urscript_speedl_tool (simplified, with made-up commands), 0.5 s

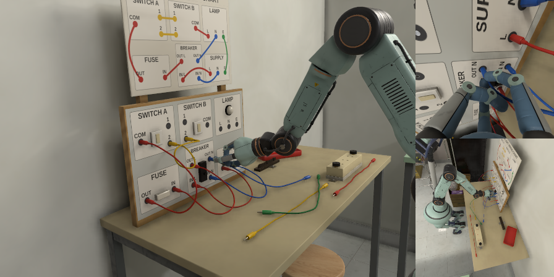R 15 300 1051, -80 32 50, 0 85 -53, 14, tips 0 28 99, 8 3 142, -8 3 142. Base. Camera 425, -1 21 98, 100 6 0

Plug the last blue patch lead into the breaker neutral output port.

speedl(in_tool([0.000, 0.007, -0.018, 0.00, 0.00, 0.00]), a=5)
rq_move(255)
set_thumb([0.000, 0.000, 0.000])
set_index([0.000, 0.000, 0.000])
set_middle([0.000, 0.000, 0.000])
set_base([0.001, 0.000, 0.000])
